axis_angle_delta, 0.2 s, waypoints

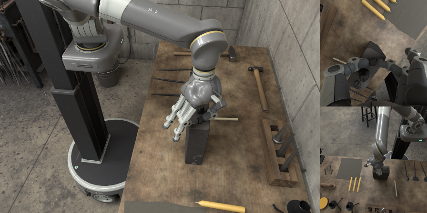R 539 -371 235, 4 -12 -99, -86 -50 3, 17, tips 0 -24 158, 30 94 176, 0 17 160, -30 103 174. Camera 487 -876 846, -10 67 -74, 99 13 -1

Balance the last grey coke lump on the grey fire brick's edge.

position: 0.0 0.0 0.0; gripper: 1.5; thumb: 0.0 -0.1 0.0; index: 0.0 0.0 0.0; middle: 0.0 -0.1 0.0; ring: 0.0 0.1 0.0
